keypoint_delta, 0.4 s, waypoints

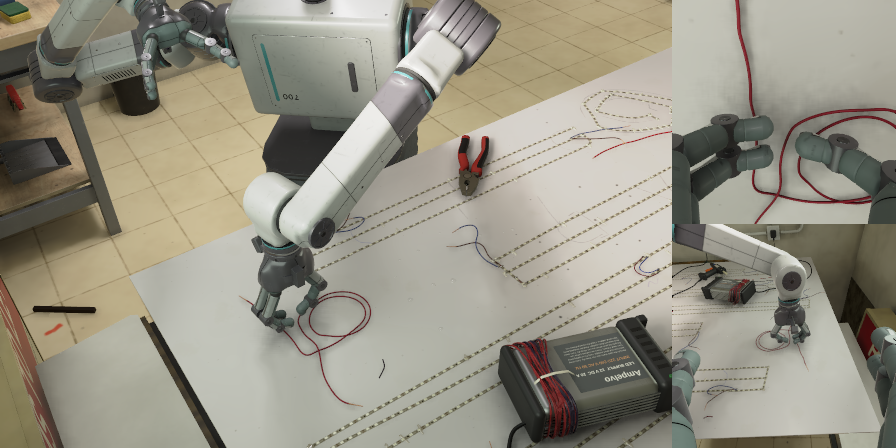R -285 546 1095, 48 37 -79, -86 0 -52, 126, tips 0 -75 146, 12 74 147, -12 74 147. L -133 855 816, 0 100 -1, 81 1 59, 14, tips 0 16 130, 12 -15 131, -12 -15 131. Camera 875, -5 63 78, 100 7 0

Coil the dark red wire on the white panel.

R501499500500502499500502500 L500490499503499504496499498t500501500i500499500m500499500
